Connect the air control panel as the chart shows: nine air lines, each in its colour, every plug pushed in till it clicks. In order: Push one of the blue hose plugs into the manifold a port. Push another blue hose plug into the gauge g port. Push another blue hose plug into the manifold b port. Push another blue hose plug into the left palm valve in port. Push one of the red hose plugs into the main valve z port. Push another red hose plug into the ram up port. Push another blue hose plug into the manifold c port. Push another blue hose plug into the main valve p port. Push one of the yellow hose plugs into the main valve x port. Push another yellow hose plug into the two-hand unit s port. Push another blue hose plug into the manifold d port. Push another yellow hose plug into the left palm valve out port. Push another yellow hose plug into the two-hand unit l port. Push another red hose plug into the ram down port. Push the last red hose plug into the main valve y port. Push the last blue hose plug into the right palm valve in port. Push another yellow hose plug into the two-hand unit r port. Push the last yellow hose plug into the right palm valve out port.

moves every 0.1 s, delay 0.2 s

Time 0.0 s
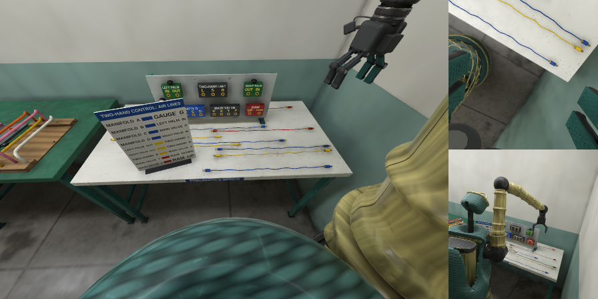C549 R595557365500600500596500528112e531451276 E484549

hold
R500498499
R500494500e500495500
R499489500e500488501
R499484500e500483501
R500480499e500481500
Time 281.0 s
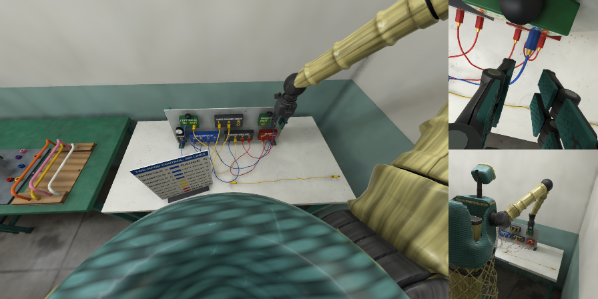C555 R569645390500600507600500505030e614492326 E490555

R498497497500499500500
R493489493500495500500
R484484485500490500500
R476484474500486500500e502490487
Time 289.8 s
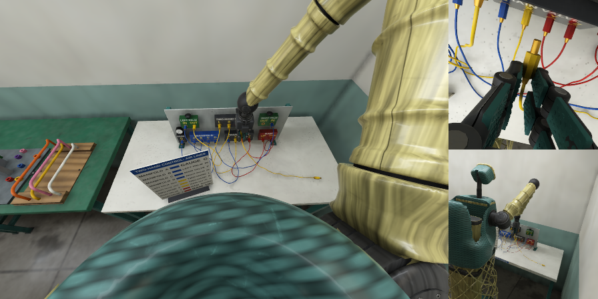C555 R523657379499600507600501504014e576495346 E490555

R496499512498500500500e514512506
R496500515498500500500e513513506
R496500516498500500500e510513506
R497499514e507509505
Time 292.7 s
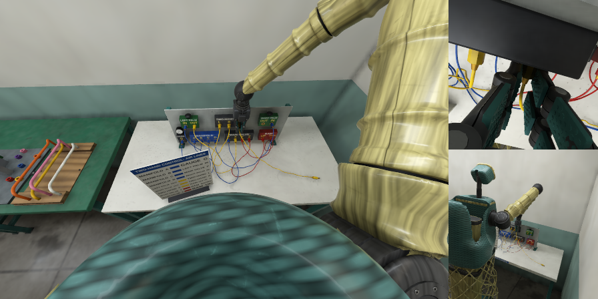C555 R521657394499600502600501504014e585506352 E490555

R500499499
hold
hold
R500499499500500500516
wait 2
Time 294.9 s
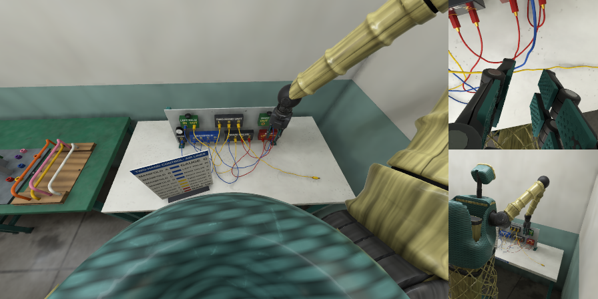C555 R567647372501600504585501448030e608486323 E490555

R546500482500517499500e515494480
R546504483500517499500
R546509484499518499500
R543516485499518499500
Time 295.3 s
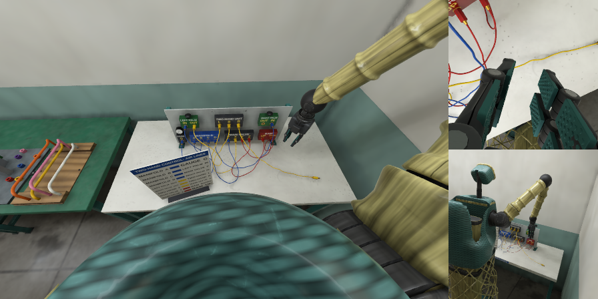C555 R588647364502600504568501427030e616483314 E490555

R539523486500518498500e496507513
R535530487500517498500e489512525
R531535488500517499500e483517535
R529538489500518499500e479523542
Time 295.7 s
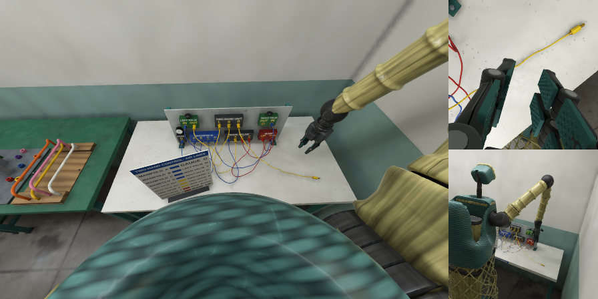C555 R606656357504600503545501411030e616487318 E490555

R527539490500518499500e479528544
R526539490500517499500e483532542
R527539490501517498500e490536538
R526538489501517498500e496538531
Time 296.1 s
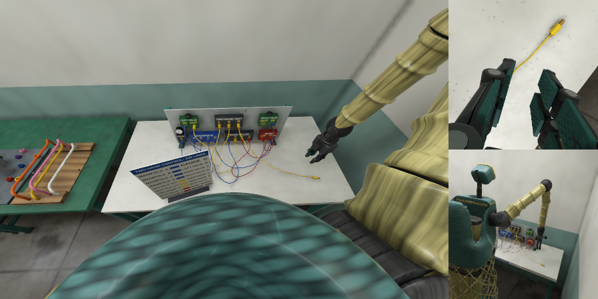C555 R619673352505600501520500402030e610499335 E490555

R524537490500516499500e503538525
R520534492500514499500e506535520
R514529493501512500500e505531515
R510522495501509499500
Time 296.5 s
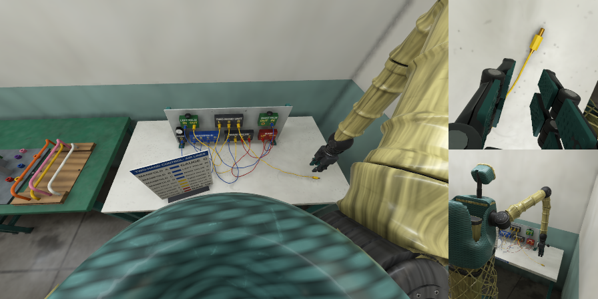C555 R630691348507600499494500400030e612516346 E490555

R505514497500505499500
R500507499
R499503499
R500500500
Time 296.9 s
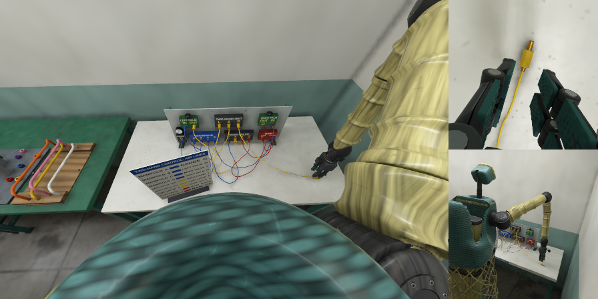C555 R634700347507600499483500401030e613524350 E490555

hold
hold
R499507500
R499514500
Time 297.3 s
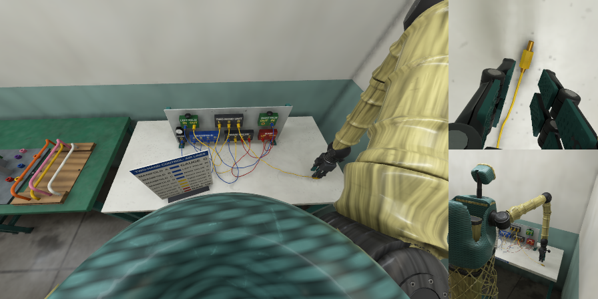C555 R634700347507600499483500401030e612524350 E490555

R499519501
R499521501
R499519500
R499515500
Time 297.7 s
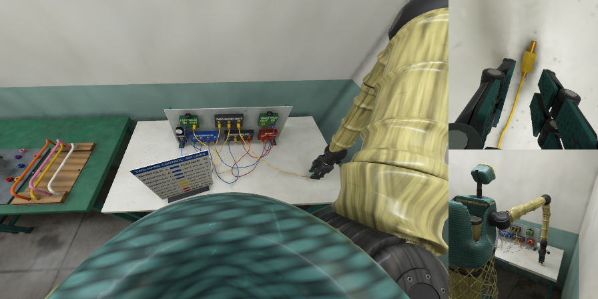C555 R634708347507600499483500401030e610532355 E490555

R499510500
R499506500
R500503499
hold
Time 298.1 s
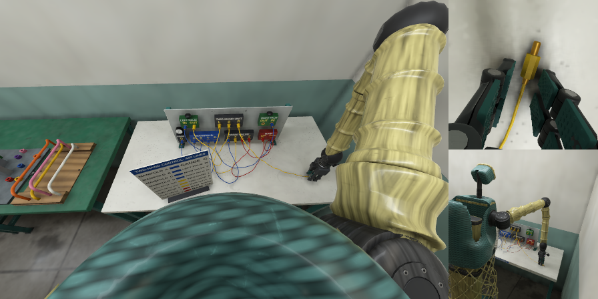C555 R633714347507600499483500401030e610538358 E490555

hold
R499499500500500500470
hold
hold
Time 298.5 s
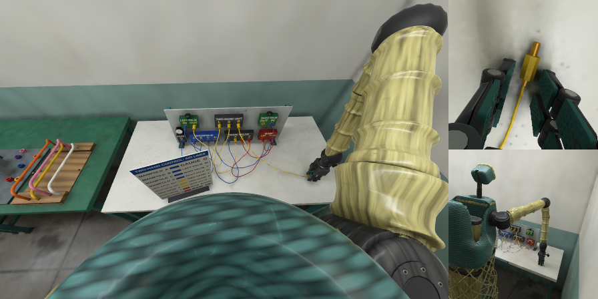C555 R634714347507600499483500401025e610538358 E490555

hold
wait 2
R499489500
R498478501500499500500
R493470502500495500500
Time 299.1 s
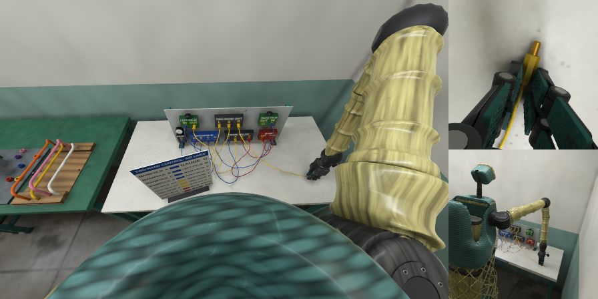C555 R633713347507600499483500401014e610536357 E490555

R489467503500490500500e487468493
R485466505500486500500e483467493
R482466506500483500500
R481467506499482500500
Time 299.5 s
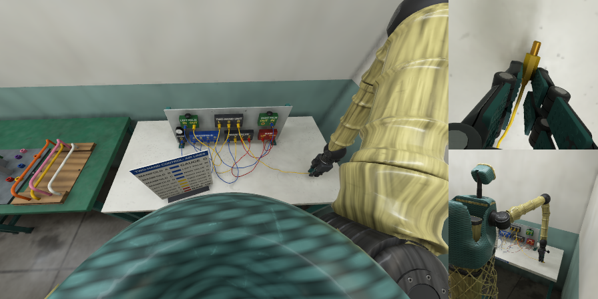C555 R630700349507600500494501400014e605522353 E490555

R480468507499482500500
R480468508500482500500
R479468508500482500500
R478469507499482500500
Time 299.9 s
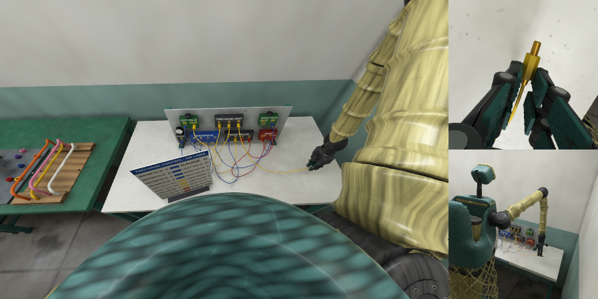C555 R622685352507600502521501402014e598507348 E490555

R479469507499482500500
R479469508500482501500e527472462
R477471509500482501500e532477461
R474474509500482500500e528483466
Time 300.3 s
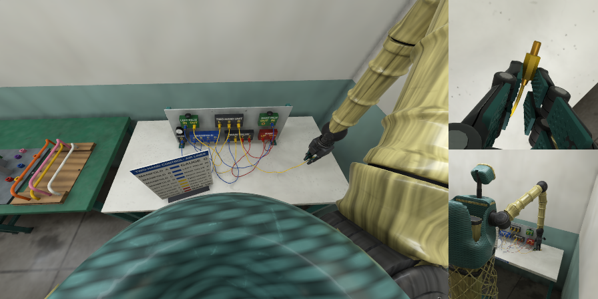C555 R613671355506600504548500412014e603493334 E490555

R471478510500483500500e519489474
R468482512500483500500e512494484
R466487513500482500500e505497493
R464492514500482501500e499500501
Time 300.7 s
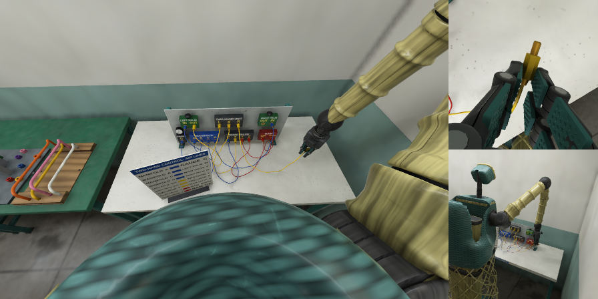C555 R601660360505600505570500429014e611487323 E490555

R464496513499482501500e496503506
R464498514500482500500e495505510
R463499514500482501500e494506511
R464498513500482501500e494506511
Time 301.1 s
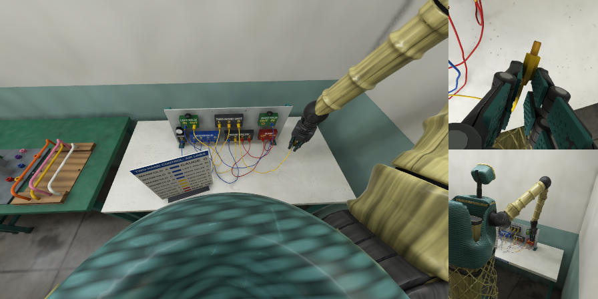C555 R585657365504600506587500451014e609488326 E490555

R464497513500482501500e496506509
R466494513500483500500e499506507
R469491512501484500500
R476489510501486501500
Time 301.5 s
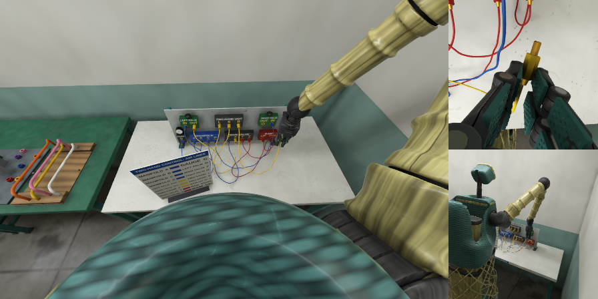C555 R570656371502600506597500477014e606491330 E490555

R483490509500488501500
R490500511500490501500
R495511512500492500500
R497514511500495500500e501514512
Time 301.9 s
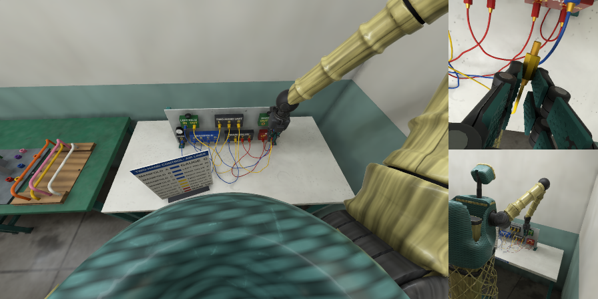C555 R560652376500600507600500498014e608493332 E490555

R498511508
hold
R500501499
R499500499500499500500
